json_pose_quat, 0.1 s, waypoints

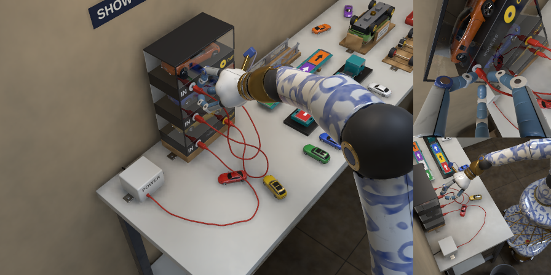R 668 -20 268, 82 20 -53, -52 -12 -85, 21, tips 0 -18 145, 17 10 146, -16 9 146. Base. Camera -7 395 955, 58 -35 -73, -57 -82 -6
{"arm": {"position": [0.668, -0.020, 0.268], "rotation": [0.382, -0.688, 0.541, -0.298], "gripper": 0.021, "thumb": [0.000, -0.018, 0.145], "index": [0.017, 0.010, 0.146], "middle": [-0.016, 0.009, 0.146]}, "base": [0.000, 0.000, 0.000]}

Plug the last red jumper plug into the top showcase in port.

{"arm": {"position": [0.671, -0.021, 0.268], "rotation": [0.378, -0.691, 0.541, -0.295], "gripper": 0.023, "thumb": [0.000, -0.019, 0.147], "index": [0.017, 0.010, 0.147], "middle": [-0.017, 0.010, 0.147]}}
